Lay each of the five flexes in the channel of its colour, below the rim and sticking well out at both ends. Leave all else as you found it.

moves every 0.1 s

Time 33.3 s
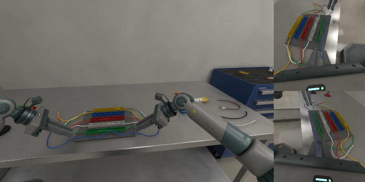C526 R499610370428567517523500597018e596586292 L421610362559575530545500411018e360611278

R500518500 L500518499
R500519500 L500519499
R500517499 L500517499
R500514499 L500515499
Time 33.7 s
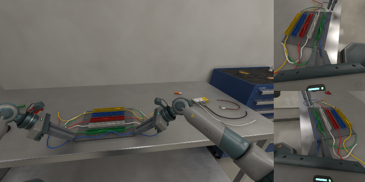C526 R499616370428567517523500597018e596589292 L421616362559575530545500411018e361614276

R500509499
L501505498
hold
R500500498500500500482 L501500498500500500482
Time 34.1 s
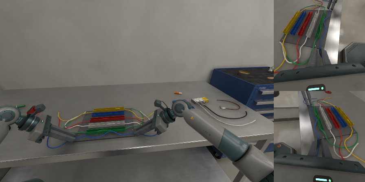C526 R499618370428567517523500597017e596591291 L421618362559575530545500411018e362615274

L500499499
hold
hold
R501498499 L500498499
R502492499 L498492499
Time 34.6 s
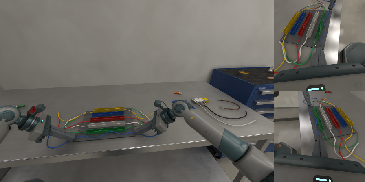C526 R499618370428567517523500597001e596591291 L421618362559575530545500411001e362615274

R504484499 L496484498
R506477500 L494477498
R508474500 L493474497
R508476500 L492476498
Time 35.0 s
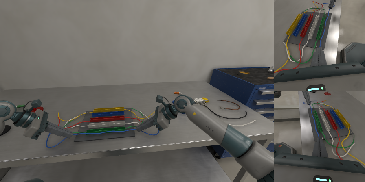C526 R501611370428567517523500597001e597588292 L419612361559575530545500411001e360613276

R508480499 L493479498
R507486499 L494486498
hold
R507496500
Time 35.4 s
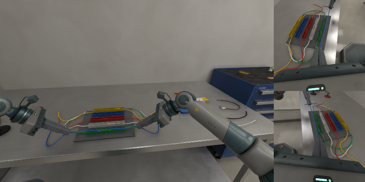C526 R501607370427567516522500598000e597585292 L419608361560575529545499410001e359611278

hold
hold
hold
R506499509501503499500 L494499507
R505499520501506500500 L493499518501500501500
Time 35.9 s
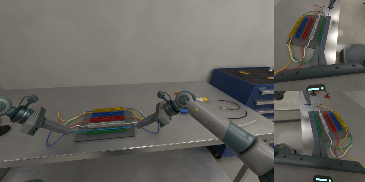C526 R501607371427566517523500597000e597585292 L418607362560574529544499410001e359611279

R503499535501509501500 L491499532501501500500
R502500547501512502500 L490499544501502500500
R501500555502514503500 L489499552501502500500e497478536
R501500559502515503500 L489498556501502500500e497475539
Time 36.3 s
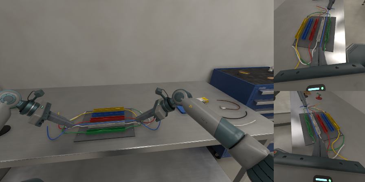C526 R499607385427563525533501594000e591584295 L417608375562573528542499409001e359607287

R501499560503516503500 L488498558501502500500e498474539
R501499560503516503500 L488498558502501499500e500474540
R502499558503516503500 L488499555502501499500
R503500553503514503500 L489500550502501500500
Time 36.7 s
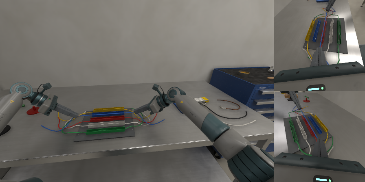C526 R497607403428559537546501589000e579581299 L415607393565571527539499408001e359599299

R503505543503512502500 L492505540
R503511531502510501500 L494510529501500501500
R503516519 L497516517
R503519509 L498518508
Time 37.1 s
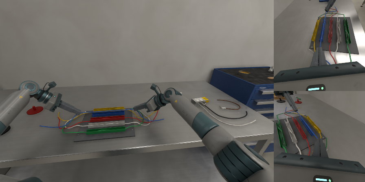C526 R496610412430557543553501585000e570580302 L414610402566570526538499407001e360594306

R502519503 L500519502
R502517500501502499514 L500517500501499501513
R502512499 L500512499
hold
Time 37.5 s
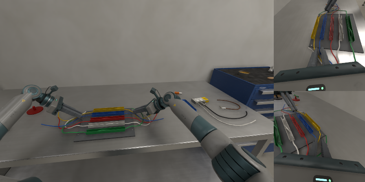C526 R497615413431557545555501584014e569583301 L414616403565571527538500408014e360596305

hold
hold
hold
hold
R500489499 L501489499
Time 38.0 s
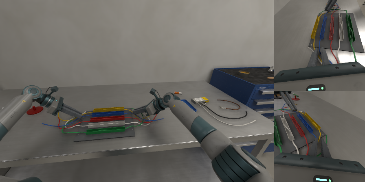C526 R496616413431557545555500583014e569583301 L414616403565571527539500408014e360597305

R500478498500500500540 L500479498500500500540
R501464497500500500540 L500464497500500500540
R504455494500500499531 L498455494500500500528
R509448489 L495448488
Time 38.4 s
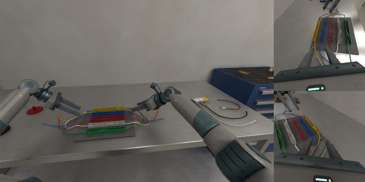C526 R497606412432557545555500583060e571579302 L414606402565571527539500408060e360594306

R515446483 L491447481
R519450479e530486494 L487450476
R520456477e529489494 L486456474
R517466480e523493494 L488465477
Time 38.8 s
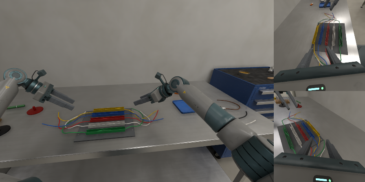C526 R502591407432558545555500583060e580573301 L410591396565571528539500408060e359591307

R513474485e517491496 L491475481
R508484490 L495485488
hold
L499496497
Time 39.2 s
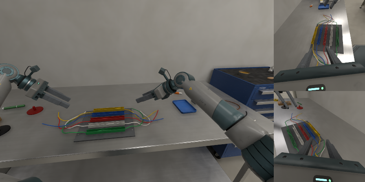C526 R505586404432558545555500583060e586571299 L408586392565571528539500408060e359591307

hold
hold
hold
hold
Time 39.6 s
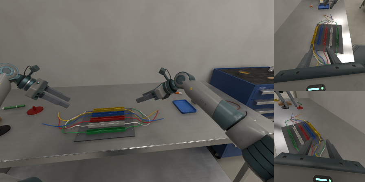C526 R505586404432558545555500583060e586571299 L408586392565571527539500408060e359590307

hold
hold
hold
